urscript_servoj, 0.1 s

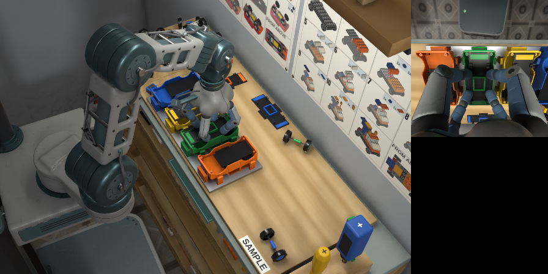R joints 68 -91 12 115 -3 53 -26, 432 -16 95, -1 2 -100, 64 77 1, 49, tips 0 -35 157, 34 0 157, 0 33 157, -36 0 157. Torso joints 542. Base. Camera 51 -813 1135, 26 57 -78, 91 -42 0
servoj([1.1955, -1.5822, 0.2166, 2.0091, -0.0451, 0.9181, -0.4495])
rq_move(177)
set_thumb([0.000, -0.035, 0.157])
set_index([0.034, 0.000, 0.157])
set_middle([0.000, 0.033, 0.157])
set_ring([-0.036, 0.000, 0.157])
set_torso([0.542])
set_base([0.000, 0.000, 0.0000])

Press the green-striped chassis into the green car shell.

servoj([1.1959, -1.5731, 0.2084, 2.0015, -0.0614, 0.9308, -0.4461])
rq_move(201)
set_thumb([0.000, -0.030, 0.155])
set_index([0.026, 0.000, 0.155])
set_middle([0.000, 0.024, 0.154])
set_ring([-0.028, 0.000, 0.155])
